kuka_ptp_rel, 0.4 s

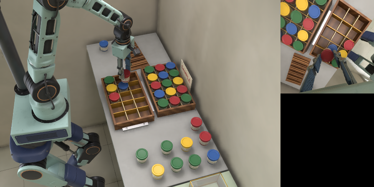R joints -22 13 7 124 -3 43 70, 364 181 123, 1 0 -100, -63 -78 0, 48. Torso joints 316. Base. Camera 255 -836 1130, 12 65 -75, 98 -18 0

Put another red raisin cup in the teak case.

PTP_REL {A1 -3.51, A2 0.16, A3 1.51, A4 -0.04, A5 -0.60, A6 0.24, A7 5.49}
GRIP(43.9)
